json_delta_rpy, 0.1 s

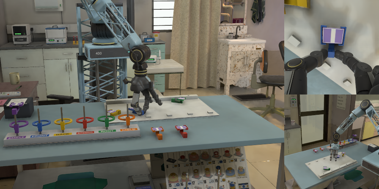R 661 72 29, -2 3 -100, -63 78 3, 11, tips 0 -20 175, 30 122 159, 0 15 176, -30 119 162. Base. Camera 2092 -330 524, -93 26 -27, 27 96 -1

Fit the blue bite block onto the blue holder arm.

{"arm": {"position": {"x": 0.1, "y": -1.0, "z": 4.4}, "rotation": {"roll": -0.2, "pitch": -0.1, "yaw": -0.2}, "grip": 0.00, "thumb": {"thumb_x": 0.0, "thumb_y": 2.7, "thumb_z": -1.4}, "index": {"index_x": 0.0, "index_y": -2.3, "index_z": 1.7}, "middle": {"middle_x": 0.0, "middle_y": -3.7, "middle_z": -2.3}, "ring": {"ring_x": 0.0, "ring_y": -3.2, "ring_z": 2.3}}}
